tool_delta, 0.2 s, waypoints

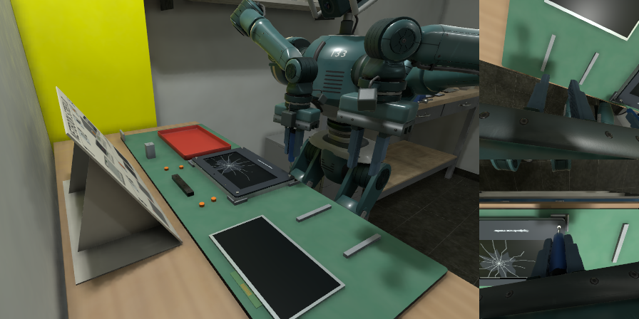R 148 284 693, -1 100 0, 72 0 -70, 17. L 230 211 454, 0 100 0, -65 0 76, 30. Base. Camera 392, 1 41 91, 100 -2 0

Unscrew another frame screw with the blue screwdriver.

R500500506499501446483 L500500500500500500500
